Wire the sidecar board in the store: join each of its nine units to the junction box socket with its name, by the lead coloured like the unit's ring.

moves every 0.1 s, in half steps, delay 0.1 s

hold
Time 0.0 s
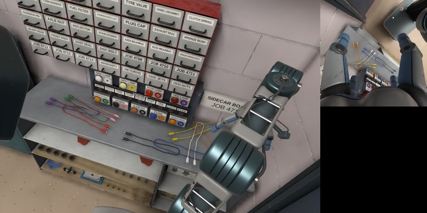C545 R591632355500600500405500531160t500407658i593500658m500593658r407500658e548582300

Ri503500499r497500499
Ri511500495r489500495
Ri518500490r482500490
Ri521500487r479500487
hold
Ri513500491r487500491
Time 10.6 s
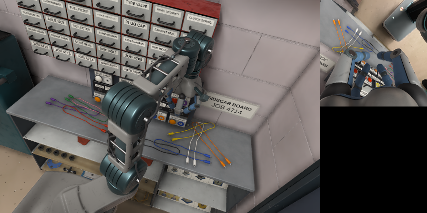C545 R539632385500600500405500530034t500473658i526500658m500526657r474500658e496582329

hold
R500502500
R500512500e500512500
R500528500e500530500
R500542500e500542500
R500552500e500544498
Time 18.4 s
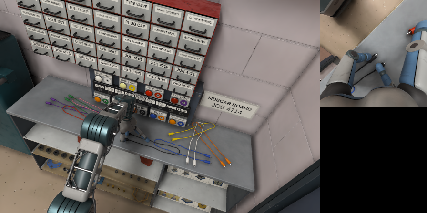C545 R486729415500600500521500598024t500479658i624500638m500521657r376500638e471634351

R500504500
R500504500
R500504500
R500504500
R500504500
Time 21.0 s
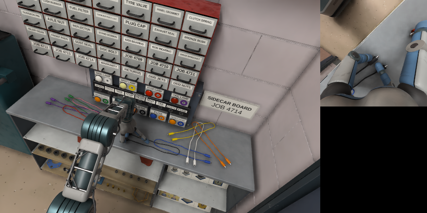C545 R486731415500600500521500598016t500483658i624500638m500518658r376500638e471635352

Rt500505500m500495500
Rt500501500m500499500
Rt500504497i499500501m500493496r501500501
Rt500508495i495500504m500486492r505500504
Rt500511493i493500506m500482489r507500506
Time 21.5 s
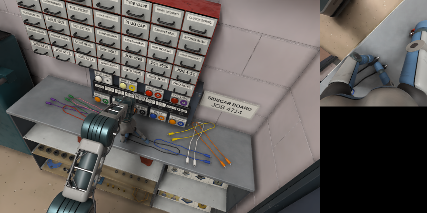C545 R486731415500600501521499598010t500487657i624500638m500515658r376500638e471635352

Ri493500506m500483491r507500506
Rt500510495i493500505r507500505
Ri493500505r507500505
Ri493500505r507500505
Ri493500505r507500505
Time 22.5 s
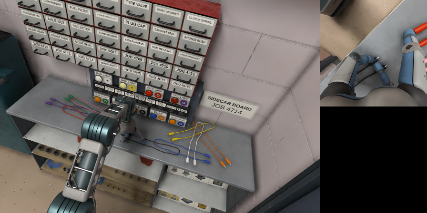C545 R486731415500600501521499598007t500487656i604500653m500514657r396500653e471635352

Rt500504498i501500500m500494497r499500500
Rt500499500i503500499m500501500r497500499
Rt500497500i503500498m500503500r497500498
Rt500498500
hold
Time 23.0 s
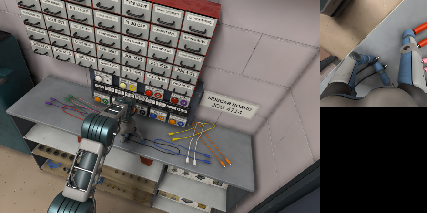C545 R486731415500600501521499598011t500485657i604500653m500516657r396500653e471635352

hold
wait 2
R504500499
R508500498
R508502498t500499500
R504508499
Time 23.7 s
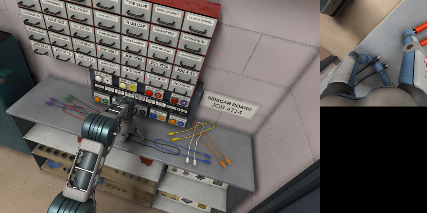C545 R487731415500600501521499598012t500485656i605500652m500516657r395500652e471635351

hold
R500508500498500499500
hold
hold
Rt500500501i517500488m500499501r483500488
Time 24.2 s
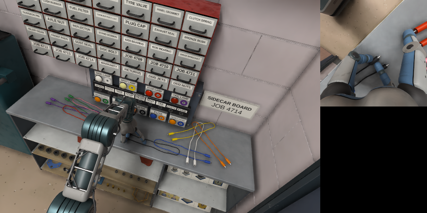C545 R487731415501600500521500598012t500485656i605500652m500516656r395500652e471635352

Rt500502501i519500486m500498501r481500486
hold
Rt500503501m500497501
Rt500501499i502500498m500496498r498500498
Rt500506496i497500503m500489494r503500503
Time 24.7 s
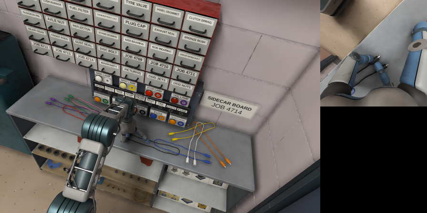C545 R487731415501600500521500598010t500486657i623500639m500515658r377500639e471635352

Rt500510494i494500505m500483490r506500505
Ri493500505r507500505
Ri493500505r507500505
Ri493500505r507500505
Ri493500505r507500505
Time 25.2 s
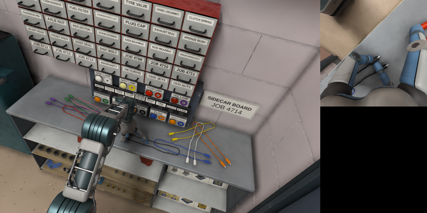C545 R487732415501600500521500598007t500487656i615500645m500513656r385500645e471635352

Ri493500505r507500505
R500498498i493500505r507500505
R500486498500502500500i493500504r507500504
R496476499500508500500i493500504r507500504
R491472496500518500500i492500504r508500504
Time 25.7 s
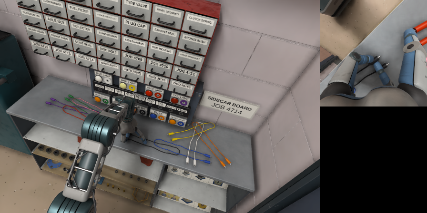C545 R487730415501600500522500597007t500487656i605500652m500513656r395500652e471634351

R484474496500532500500
R479476491500546500500i495500503r505500503
R473480490500556500500
R465484492500562502500
R462492495500566502500
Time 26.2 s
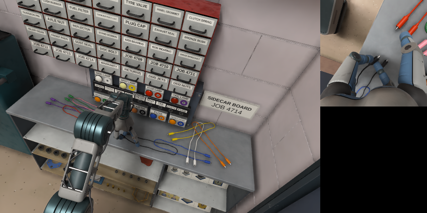C545 R481724413501600500557499582007t500487656i598500656m500513656r402500656e467630349

R460500497500566500500
R463508501500558500500
R466510504500550500500
R471512501500542500500
R477514499500532500500
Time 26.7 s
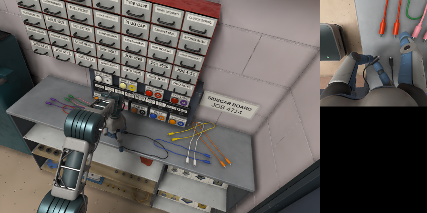C545 R472724413500600500591500541007t500487656i597500656m500513656r403500656e461628349

R486518495500518500500
R492524494500508500500
R496526493
R498522492
R501512494
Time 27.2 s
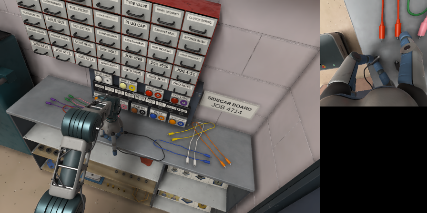C545 R469730412501600500596499529007t500487656i599500655m500513656r403500656e458629350

hold
hold
hold
R499504496516498504500
R501504494533498510500t500507496m500489494
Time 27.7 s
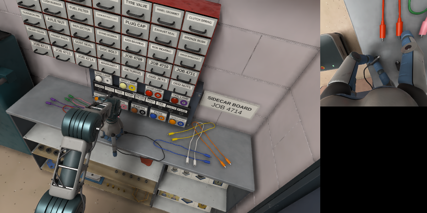C545 R469731411500600503596499529007t500487656i601500655m500513656r403500656e458628349

R504500491540500513500t500505498m500492496
R502500493540500513500t500504498m500494497
R502502493542498512500t500503499m500495498
R502502493545498514500t500502499i502500499m500496498r498500499
R502504493543500514500i504500498r496500498
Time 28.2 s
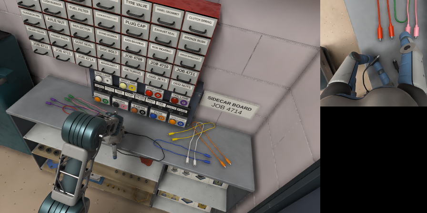C545 R469731411489591539596499529008t500486656i598500656m500514656r403500656e464619338

R501506494543500514500i506500497m500496498r494500497
R501506494542500512500t500502499i506500496m500497498r493500496
R503508495542500512500i506500496m500497499r494500496
R501510496543498514500i505500497r494500497
R501512496545498514500t500501500i505500497m500498499r496500497
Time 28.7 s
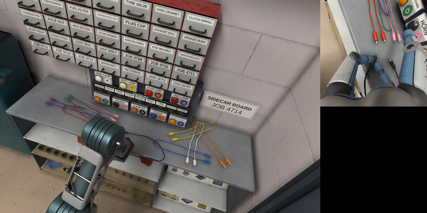C545 R468732410479567571596499529008t500486656i605500652m500514656r395500652e478622337

R501512496545498514500r496500498
R501514498542500512500i503500498
R504514499535500510500m500497499r498500499
R504514499529500509500i502500499r499500499
R504514501527498508500e529602499
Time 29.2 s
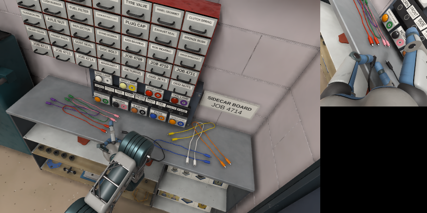C545 R469733410474533591596500528010t500485657i610500649m500515657r390500649e504654345

R500512500520498505500
R498510499e496534493
Re497508497
R498508499500498498500
hold
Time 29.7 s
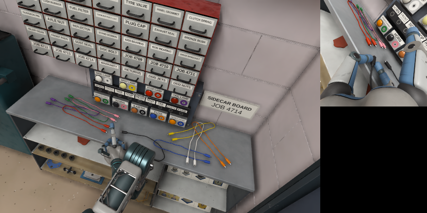C545 R469733409473524593596500528010t500485657i611500648m500514657r390500649e506662344

hold
R496508501t500510494i501500499m500487493r498500499
Rt500521487i499500500m500472481r499500500
Rt500530478i496500503m500460466r504500503
Ri493500504m500459465r506500504
Rt500528480i493500504r504500502
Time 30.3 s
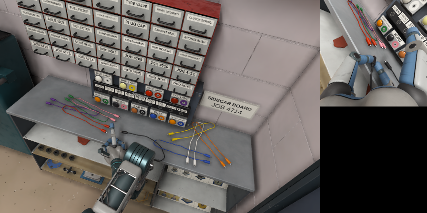C545 R469733410473524593596500528007t500487656i610500649m500513656r389500649e506662344

Ri493500504m500460466r503500502
Rt500526483i495500503r503500502
Ri494500502
Ri484500507r502500501
Ri480500508
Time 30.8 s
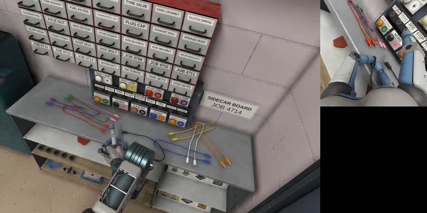C545 R469733410473524593596500528007t500487655i601500654m500513656r395500653e505662344

Ri480500507
Ri479500505
Ri479500504
Ri479500503
Ri479500502
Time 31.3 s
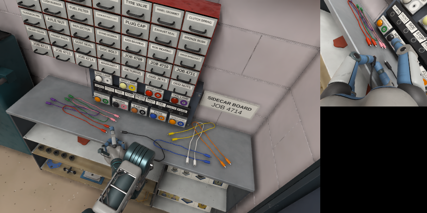C545 R469733410473524593596500528007t500487656i573500663m500513656r396500653e505662344

Ri479500500
hold
hold
R497494495e496486493
R496480491e492470485
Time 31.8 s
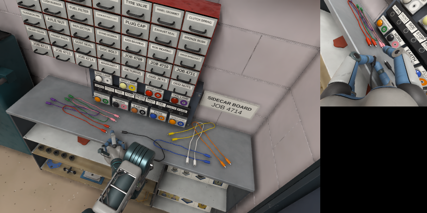C545 R469733410473524593596500528007t500487656i547500665m500513656r396500653e505662344

R493464487498500499500e484450483
R489452482496504499500e480436484
R488432476493508498500e466400471
R489418474489510499500e453370460
R492418485489510499500
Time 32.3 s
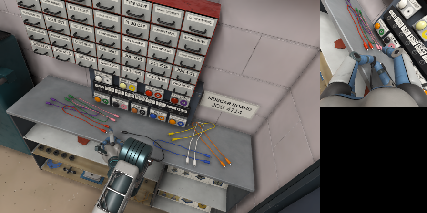C545 R468723405476527593597500525006t500487655i546500664m500513656r396500653e501647339

R494430499491508498500e442386457
R494440508491508498500e420390427
R507438521491510498500e412402409
R530438546489514499500e423428422
R542452564485516498500
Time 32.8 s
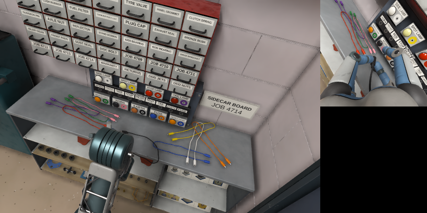C545 R467704405484535592598500518006t500487655i546500664m500513656r396500653e484616322

R543474566487514497500
R536488553491512498500
R525498535
R511498520498504499500
hold
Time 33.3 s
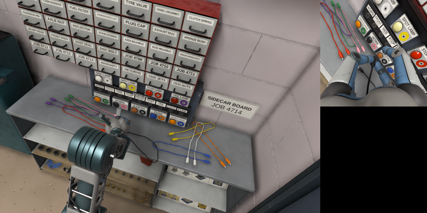C545 R477697419493543590600500507006t500487655i546500664m500513656r396500653e476612319

hold
hold
hold
Ri488500497r505500502
Ri480500496r506500503
Ri480500496r520500508
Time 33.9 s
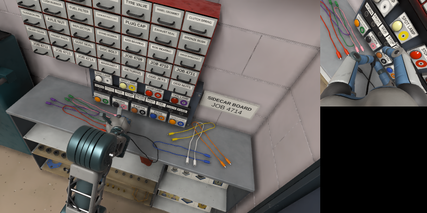C545 R477697420495544590600500506006t500487655i544500664m500513656r397500653e475612319

Ri483500495r520500508
Rr520500507
Rr521500505
Rr521500504
Rr521500503
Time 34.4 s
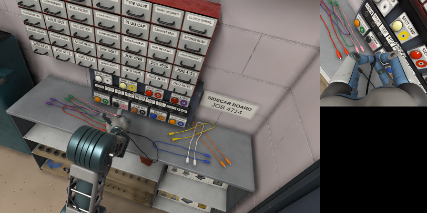C545 R477697420495544590600500506006t500487655i521500658m500513656r425500663e475612319

Rr521500502
hold
hold
R507506504501502494500
R515514509502504485500
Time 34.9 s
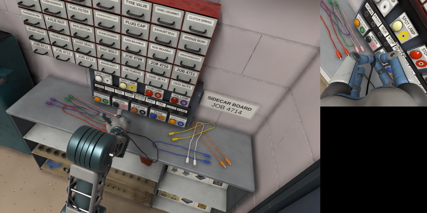C545 R477697420495544590600500506006t500487655i520500658m500513656r448500666e475612319

R523526517506508474500
R530536523507514463500
R541546531509518452500
R547554534511520444500
R550556535510520442500
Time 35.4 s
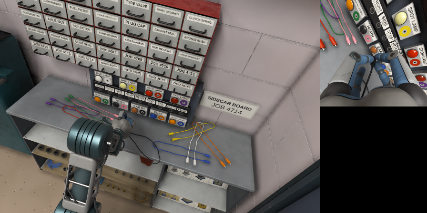C545 R485705426514538592596473497006t500487655i520500658m500513656r449500666e470617332

R545554534511518444500
R541546531511516452500
R534540531509514461500
R529530532505512472500
R523524535502508483500
